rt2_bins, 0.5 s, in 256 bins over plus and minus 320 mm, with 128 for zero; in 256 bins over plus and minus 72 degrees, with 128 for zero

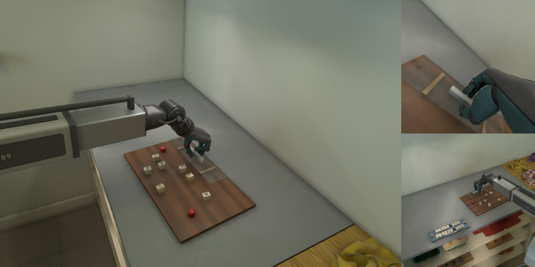R 793 -97 44, 0 0 -100, 98 -18 0, 23, tips 15 29 122, 24 67 123, 6 67 123, -8 31 79, -18 32 70. Base. Camera 216 -673 654, 60 59 -54, 72 -69 6

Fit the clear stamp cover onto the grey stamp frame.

0 128 128 128 128 128 128 237 128 130 128 128 126 128 128 125 128 128 128 128 128 128 128 128 128 128
